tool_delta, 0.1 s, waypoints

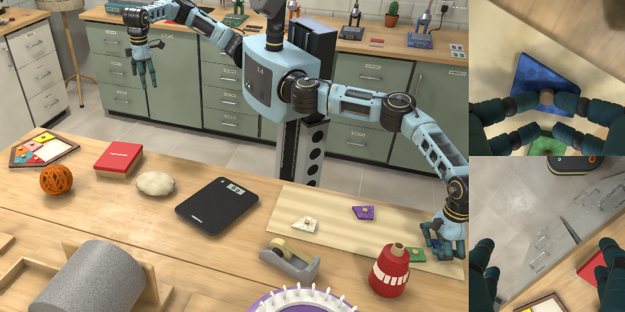R -331 634 1381, 0 100 0, 45 0 -89, 112, tips 19 -66 131, 19 66 131, -19 66 131, -19 -66 131. L 547 842 735, -5 100 -1, 17 0 -99, 11, tips 18 13 108, 19 -14 108, -19 -14 109, -19 13 109. Base. Camera 851, 0 58 81, 100 0 0

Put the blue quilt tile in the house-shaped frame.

R500501500i500500500 L500500501500499500502t500502501i500499501m500507500r500493500 B499501500
